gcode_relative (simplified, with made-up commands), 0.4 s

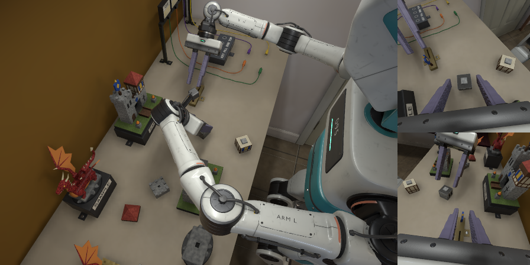R 592 -225 950, 3 72 -70, 100 -4 0, 29. L 516 -75 921, -21 -54 -82, -93 36 1, 69. Base. Camera 349 447 1715, 17 -51 -84, -95 -31 0

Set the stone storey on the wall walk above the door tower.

T2 G91 G1 X-1.1 Y-2.5 Z-9.6 A-0.2 B-0.3 C-1.1 S68.5
